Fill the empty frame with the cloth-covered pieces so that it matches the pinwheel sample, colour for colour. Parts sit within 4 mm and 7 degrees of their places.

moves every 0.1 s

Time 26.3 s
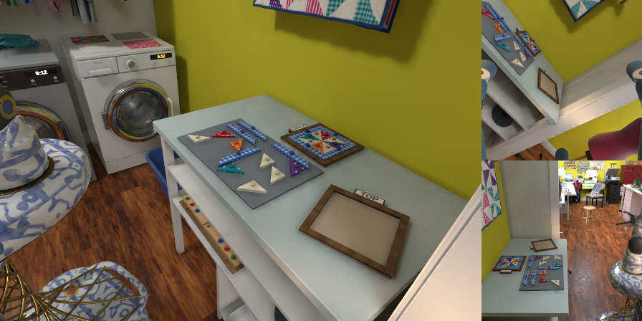C534 R426559314579507561557458430142t500418647i571541647m429541647e376498333

hold
R501500501t500506500i495497500m505497500
R501500502t500512500i490494500m510494500
R501500502t500511500i490494500m510494500
Rt500509499i491495499m509495499
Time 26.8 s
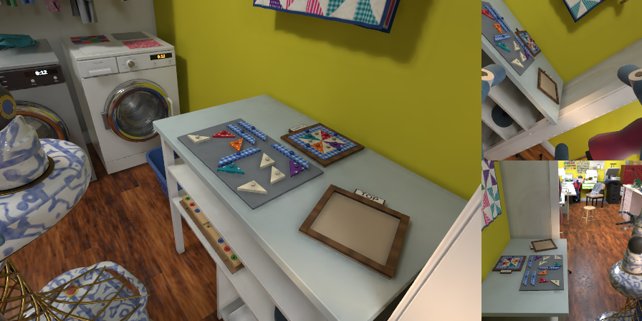C534 R426559315579507561557458430126t500429647i561535647m439535647e376497334

Rt500506500i491495500m509495500
Rt500505500i490495500m510495500
Rt500506500i490494500m510494500
Rt500507500i490494500m510494500
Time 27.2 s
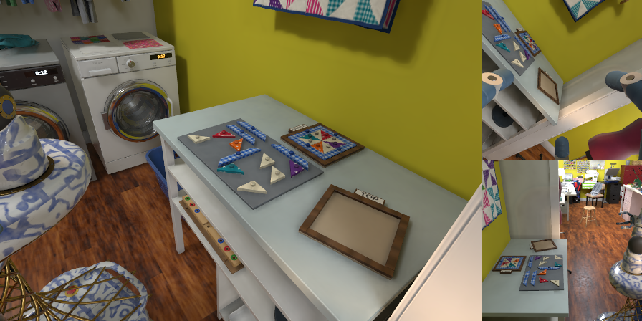C534 R426559315579507561557458430103t500437647i550529647m450529647e376497334

Rt500508500i490494500m510494500
Rt500508500i490494500m510494500
Rt500508500i490494500m510494500
Rt500508500i490494500m510494500 B501495500
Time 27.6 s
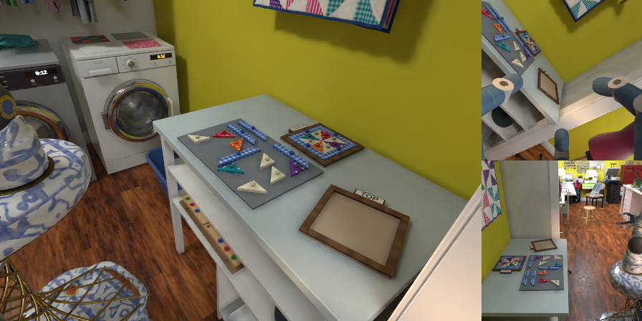C534 R426559315579507561557458430078t500447647i538522647m462522647e376497334

Rt500508500i489494500m511494500 B504486500
Rt500511500i489494500m511494500 B507475501
Rt500512500i489494500m511494500 B509466501
Rt500512500i489493500m511493500 B511457501
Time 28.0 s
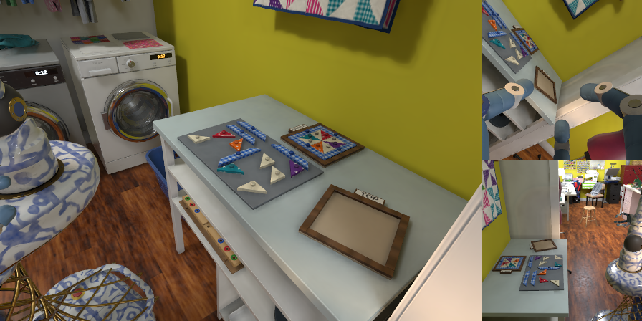C534 R435559312579507561557458430050t500460647i525515647m475515647e385497331

Rt500512500i493496500m507496500 B513451501
Rt500513500i495497500m505497500 B514446501
Rt500513500i496498500m504498500 B515443501
R500500500t500503499i494497498m506497498 B515442501
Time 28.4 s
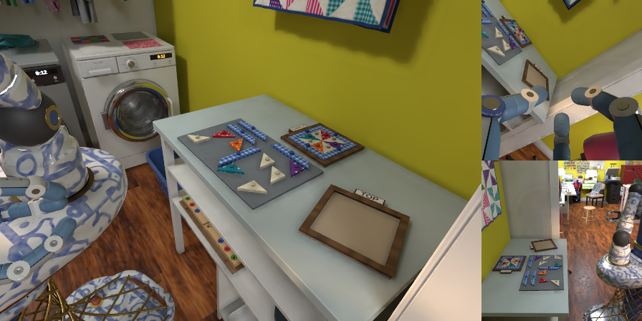C534 R455559306579507561558458430029t500474647i518510647m482510647e407497323

Rt500510495i484491491m516491491 B515442501
Rt500504500i501500500m499500500 B514445501
Rt500507498i495497497m505497497 B513450501
Rt500511496i489494494m511494494 B512457501
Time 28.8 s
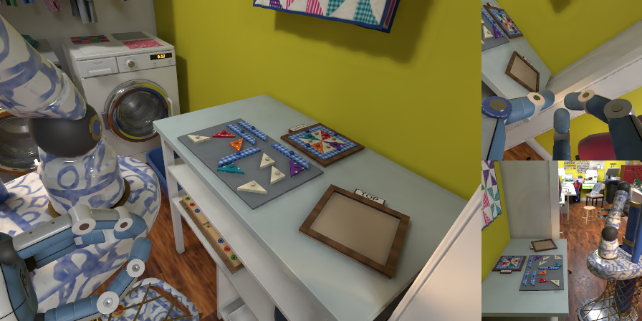C534 R481559297579507561558458430012t500483645i511506644m489506644e430498315

Rt500497501i504503502m496503502 B510464500
Rt500495504i509505505m491505505 B507473500
Rt500494504 B504482500
hold
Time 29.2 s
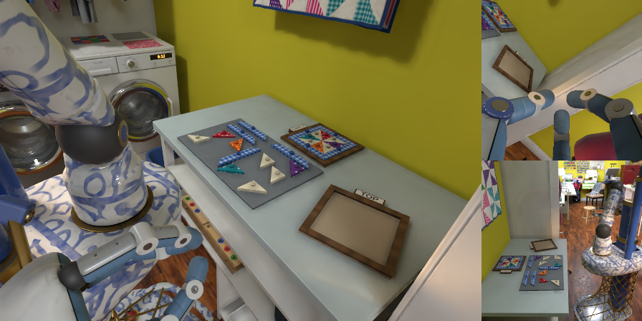C534 R493560293579507561558458430018t500482647i514508646m486508646e442498311

hold
hold
hold
hold
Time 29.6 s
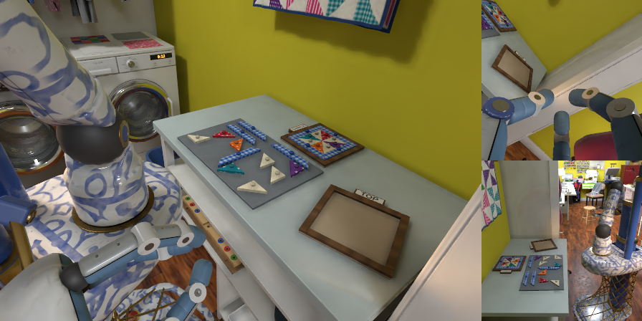C534 R493559293579507561558458430020t500482647i515509647m485509647e442498311

hold
R503501503500499502500
R507504507501497504500
R512507512502495506500
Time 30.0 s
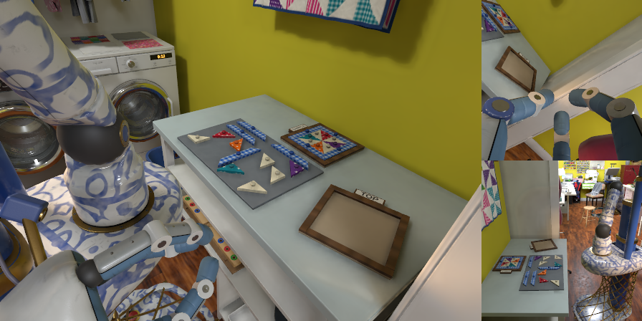C534 R495561295577509564562461432020t500482647i515509647m485509647e443497312

R517510516502493509500
R521513521502491513500
R523515527502490516500
R524518532501489518500
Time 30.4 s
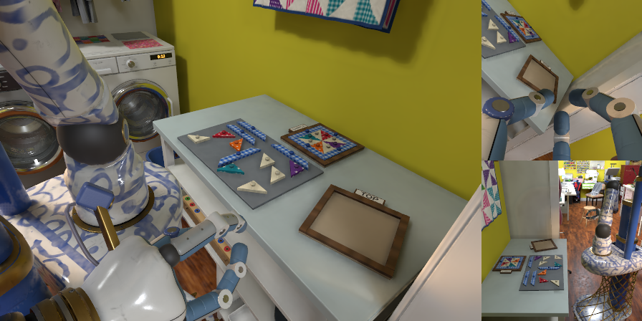C534 R503567305564521574576477440020t500482647i515509647m485509647e449496314

R525521538500487521500e526495514
R524523542499486523500e528495517
R522524545496486524500e527495521
R518525548493486524500e524494525
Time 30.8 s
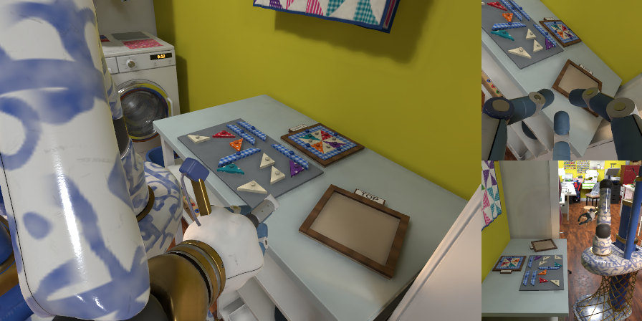C534 R512578324538541583590503457020t500482647i515509647m485509647e460494321

R516527550490486524500e523494528
R513527551487486524500e521493530
R509527551484487522500e518493533
R505525549481487519500e514493535
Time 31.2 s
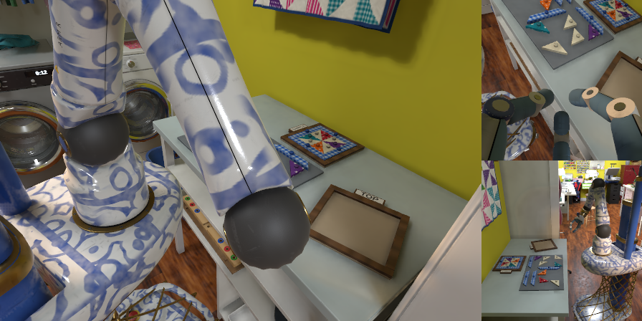C534 R515590345504565576592527473020t500482647i515509647m485509647e469492333

R503524547478488516500e510493537
R503522545477489512500e505493537
R502520545476490507500e501494537
R502517544477490503500e496494536
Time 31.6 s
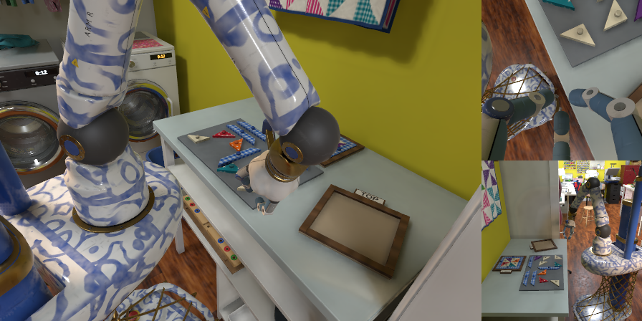C534 R515600364482585549592532477020t500482647i515509647m485509647e472489348

R502513545478491499500e493495533
R503510545480491495500e489495530
R502508546483492491500e487495527
R501505548487492488500e484495524
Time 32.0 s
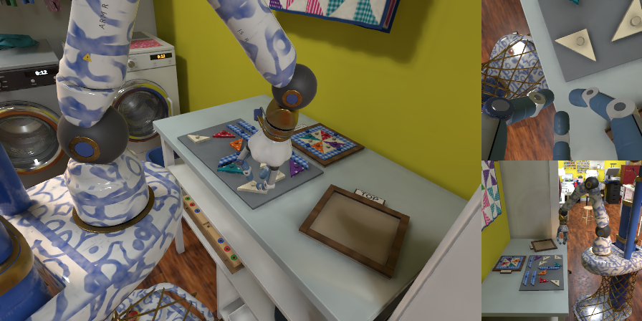C534 R516605382486597521597518482020t500482647i515509647m485509647e468488361

R499502550490492487500e483495521
R497499551494492486500e482496517
R494497551497493486500e482496513
R491496551500493486500e482497510
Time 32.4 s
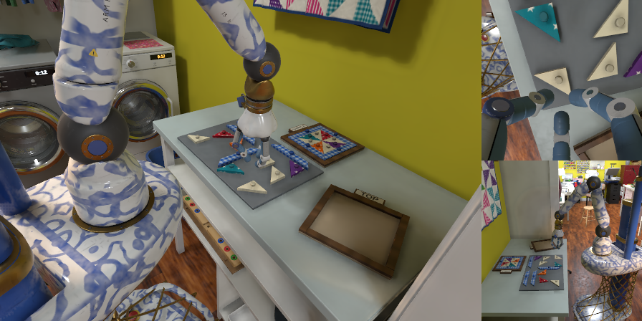C534 R514605403504599512600497492020t500482647i515509647m485509647e461486369

R488495549502493487500e483497507
R486493546504493489500e484498505
R484493541505494491500
R483493537506494493500
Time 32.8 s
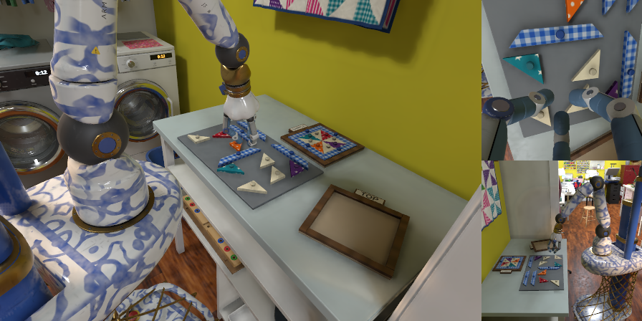C534 R509603420517597518598483501020t500482647i515509647m485509647e454485372

R483494532506495494500
R484495527505495495500
R487495521505496497500
R491496515504497498500
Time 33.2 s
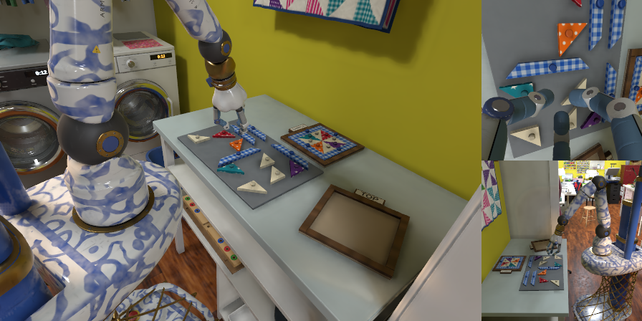C534 R502600432522594527597475506020t500482647i515509647m485509647e451484371

R494498508
hold
hold
hold
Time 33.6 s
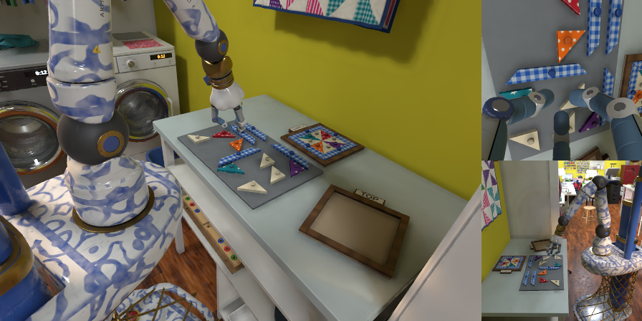C534 R501600434523593528596474507020t500482647i515509647m485509647e450484371

R502505503497500503500
R505511506493500506500
R508521509487500511500
R509530511483500514500e534521548
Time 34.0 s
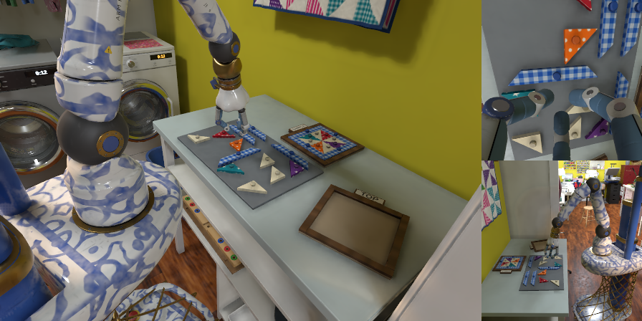C534 R502605436515597518598484509020t500482647i515509647m485509647e457487379

R509536511485500513500e533525549
R507536508489500509500e529526540
R504527503494500505500
R501517501
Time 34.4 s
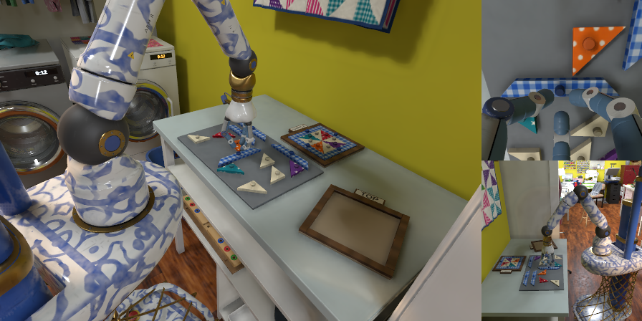C534 R505619439500600500599500510020t500482647i515509647m485509647e469497396

R500507501500500500500
R499502500500500500500
hold
hold
R500503499
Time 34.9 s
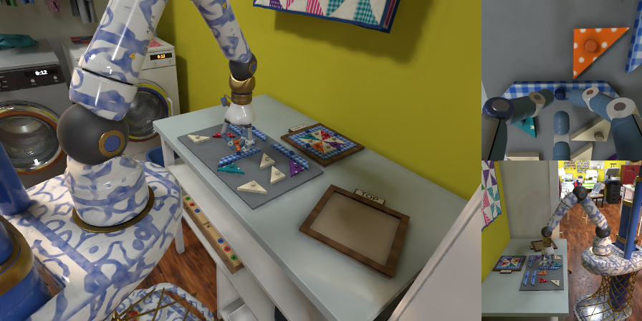C534 R505621439500600500599500510020t500482647i515509647m485509647e470498397

R499507498500499500500
R499510499
R499510499500499500500
R499509500
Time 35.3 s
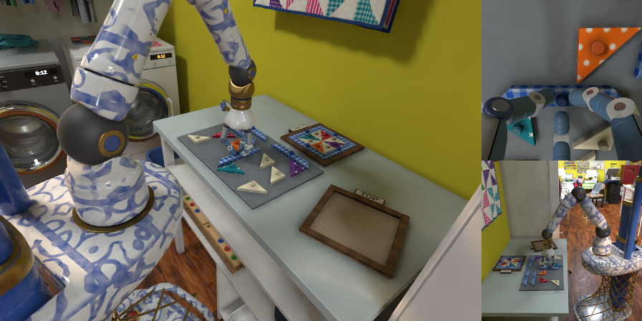C534 R504625438500600500599500512020t500482647i515509647m485509647e471499399

R500506500
hold
hold
R500501500t500505500i496498500m505497500
R500500500
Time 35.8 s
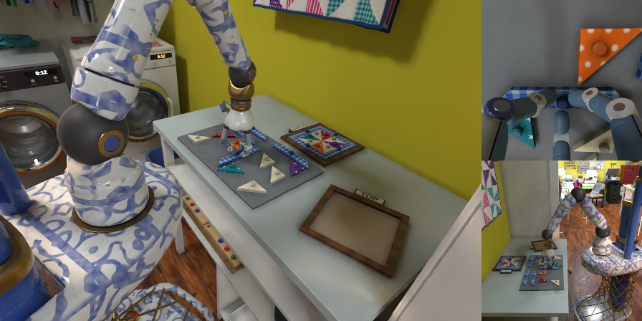C534 R504625438500600500599500512018t500483647i515509647m485508647e471500399

Rt500505500i496497500m505497500
Rt500505500i496497500m505497500
Rt500501499i499499499m503499498
Rt500504498i494497497m507496496
Rt500505497i492496496m509495495
Ri493496496
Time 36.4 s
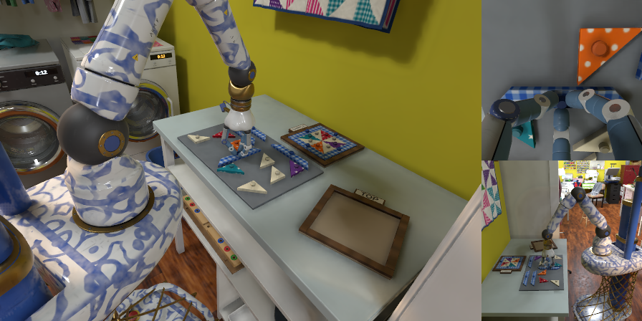C534 R504625438500600500599500512010t500487647i512507647m489506647e471500399

Rt500504498i494497497m507496496
Ri495498497m506497496
Ri496498498
Rt500503499
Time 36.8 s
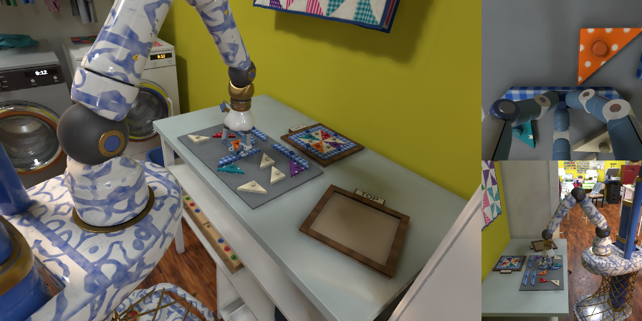C534 R504625438500600500599500512010t500488646i512507646m489506647e471500399

R500499500
R500492500
R501483500
R502474498
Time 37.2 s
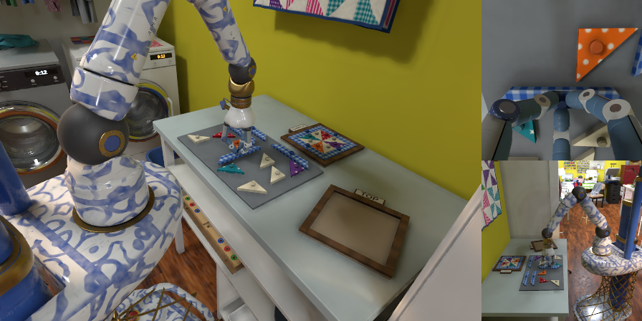C534 R504623438500600500599500512010t500487647i512507646m489506646e470498398

R504471496
R511471490502500498500
R519473482504499496500
R529478471507498491500
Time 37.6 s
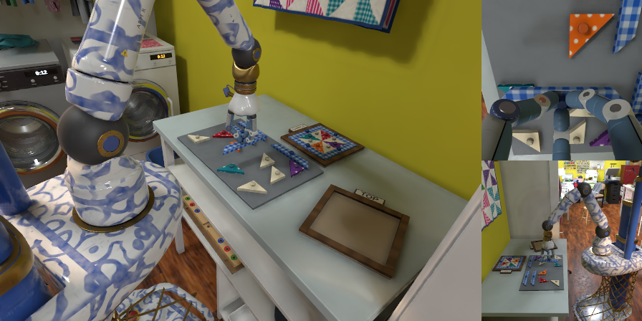C534 R508611435502600502599498512010t500487647i512507646m489506646e466493389

R537483463509497486500
R543488457509496482500
R546493454508496478500t500504498i494497497m505497498
R547497453505496477500t500505498m506497498
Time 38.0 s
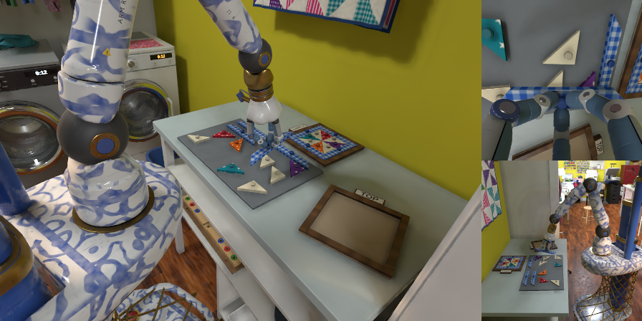C534 R527604418526595517594471515010t500487647i512507646m489506646e463488376

R548499453502496478500t500505497i493496496m507496497
R549501453497496483500
R550501452493497489500
R550501454491497494500
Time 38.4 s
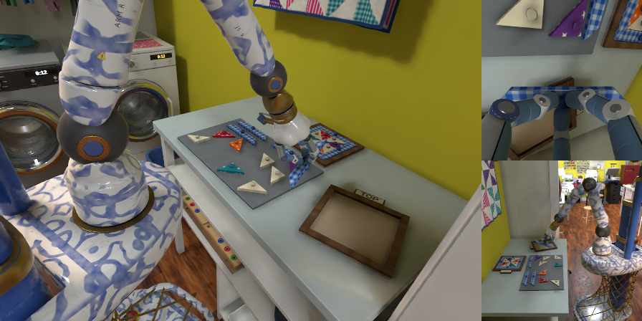C534 R549604399547586518584450522009t500488646i512507646m490506647e469489369

R550501454490497497500
R551502453489496504500
R551504455489496511500
R548509459490496518500
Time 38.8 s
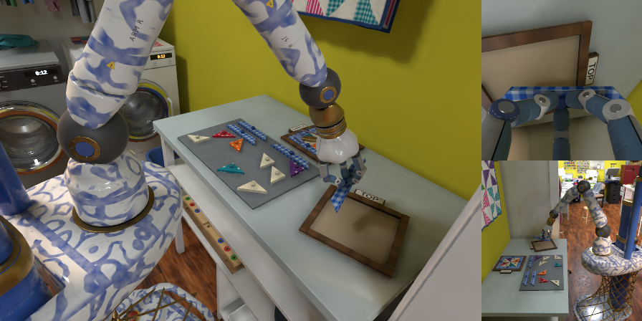C534 R570605379542591507584458533009t500487646i512507646m490506647e484495364

R543514464492496522500
R535519470495496523500
R528522476497497522500
R520522483498498516500
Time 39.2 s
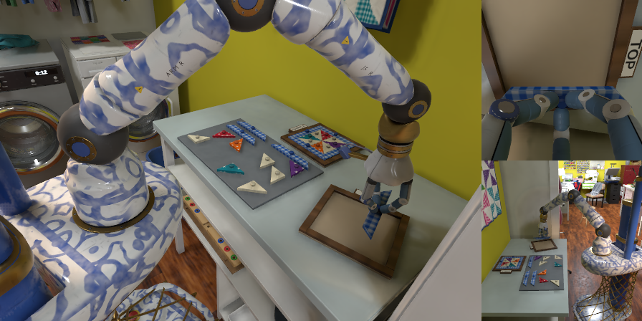C534 R584611367513599501590487541009t500487646i512507646m490506647e506515359

R513519489499499510500
R506513494500500505500
R502508498
R501504500
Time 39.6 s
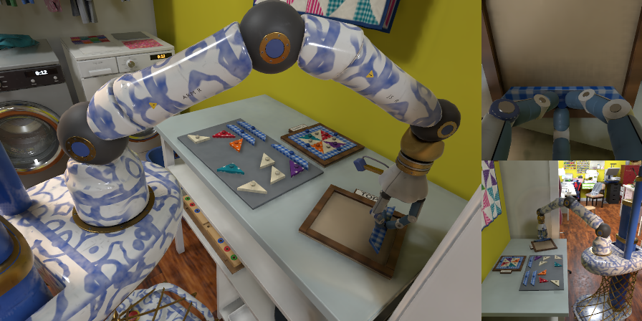C534 R588619363499600500591501542009t500487646i512507646m490506647e514525358

hold
hold
hold
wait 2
R502500498
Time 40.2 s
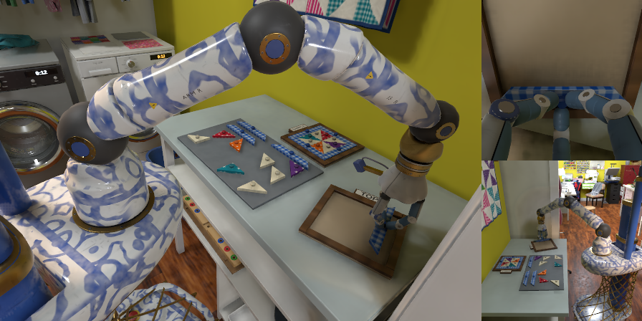C534 R588619363500600500591500542009t500487646i512507646m490506647e514525358

R505501497
R507502495
R507503495499500500500
R506503496
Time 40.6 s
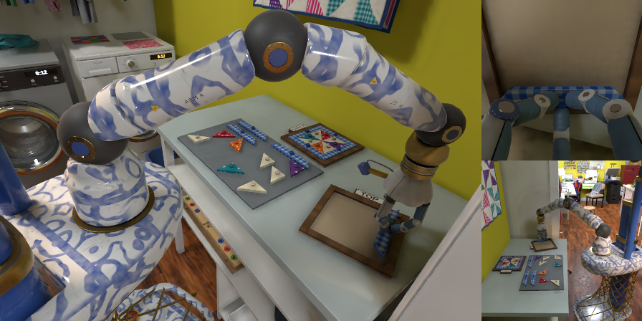C534 R591620361500600500591501542009t500487646i512507646m490506647e515528358

R504504498
R502504499
R501503499
R500505500
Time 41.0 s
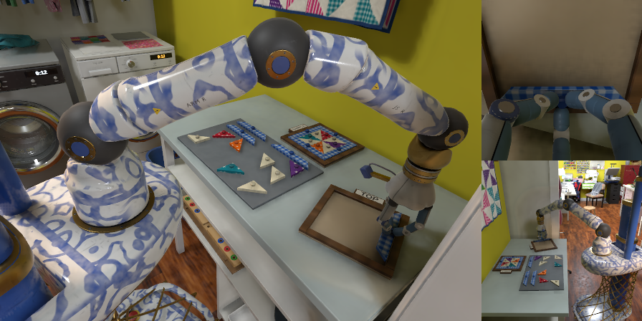C534 R592622361500600499591501542009t500487646i512507646m490506647e517530358

R500507500
R501507499
R502505498
R502504499
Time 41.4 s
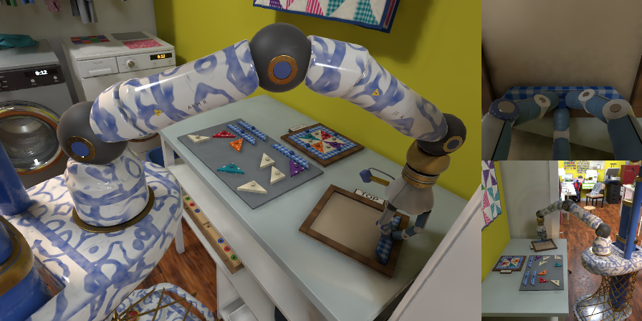C534 R592625360500600499591501542009t500487646i512507646m490506647e517532358

R501502500
R500501500
hold
hold
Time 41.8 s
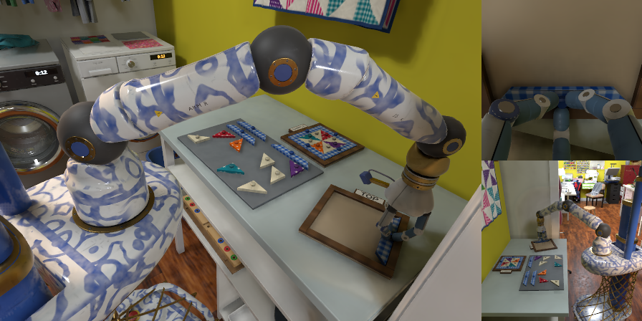C534 R593625360500600499591501542009t500487646i511507646m490506647e518533358

Rt500504499i495497498m505497498
Rt500501499i498499499m502499499
Rt500499500i501500500m499500500
Rt500499500i501501500m499501500
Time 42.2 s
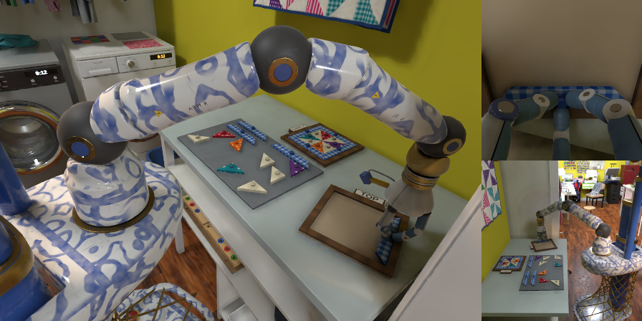C534 R593625360500600499591501542011t500486646i512507646m489506647e518533358

Rt500498500i501501500m498501500
Rt500498500i502501500m498501500
Rt500497500i502502500m497502500
Ri502501500m497502500
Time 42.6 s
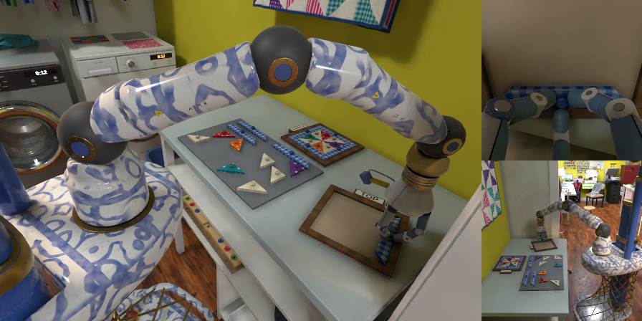C534 R593625360500600499591501542016t500484646i514508646m487507647e518533358

hold
Rt500499500
R500499500m499501500
R500494500
R500487501
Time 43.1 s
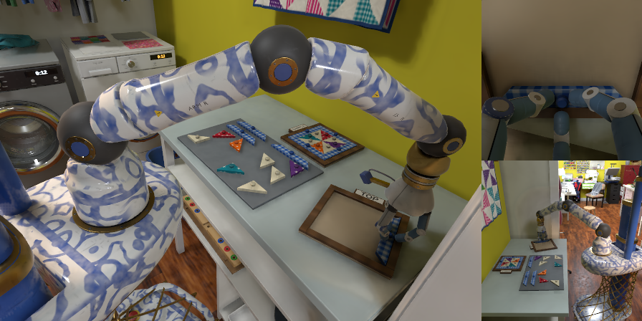C534 R593625360500600499591501542020t500482646i515509646m484509647e517532358

R497481504
R494479510501500498500
R490479520502497492500
R484480529503493486500
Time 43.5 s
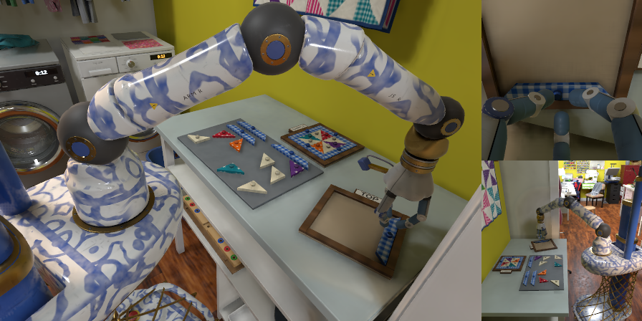C534 R591616365505600501590495543020t500482646i515509646m484509647e513523359

R476483539504487480500
R472487546505482475500
R469492552505478473500
R469496553504476474500
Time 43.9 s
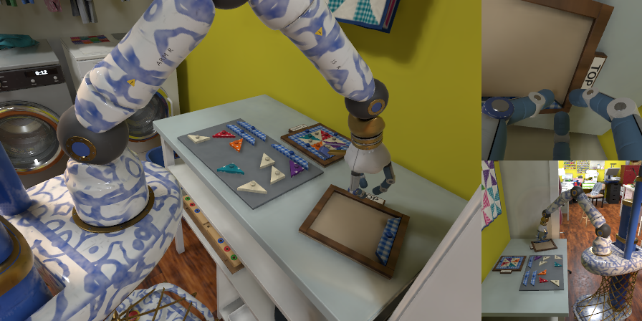C534 R580611384537592512570464562020t500482646i515509646m484509647e495503360

R470499552502476479500
R471500553500476485500
R471500554497476492500
R472501554494476498500
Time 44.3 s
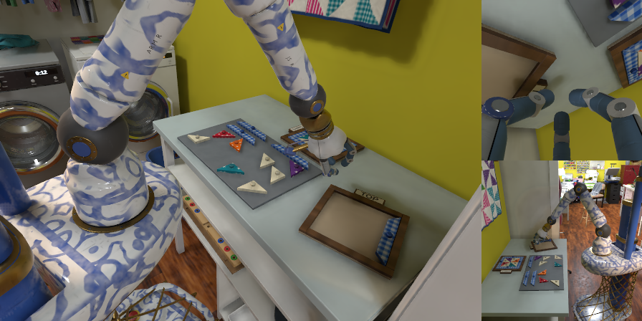C534 R569610403551582527538451578020t500482646i515509646m484509647e489498364

R473501554490476505500
R475503553485476511500
R477506549482477515500
R480509545480478517500
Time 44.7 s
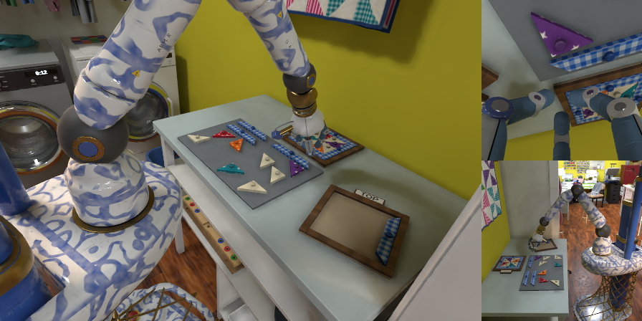C534 R556612428529592525508472596020t500482646i515509646m484509647e490501374

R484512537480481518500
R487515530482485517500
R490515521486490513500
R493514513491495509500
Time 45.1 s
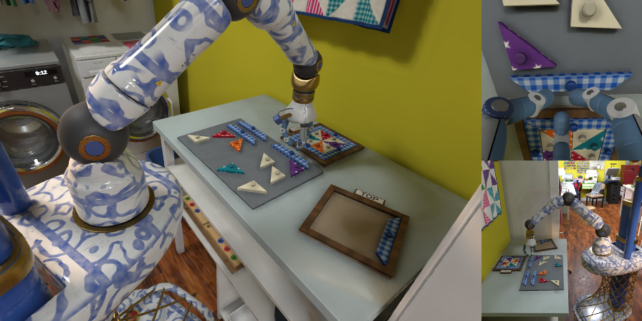C534 R549617441504600503489497599020t500482646i515509646m484509647e499514387

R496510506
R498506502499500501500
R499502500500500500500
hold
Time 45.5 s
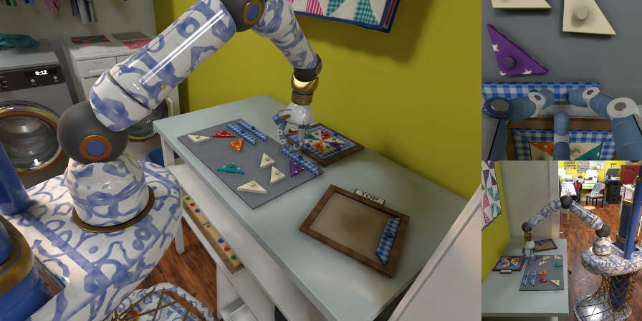C534 R548620442500600499487501599020t500482646i515509646m484509647e501517390

hold
hold
R512499488
R522498478
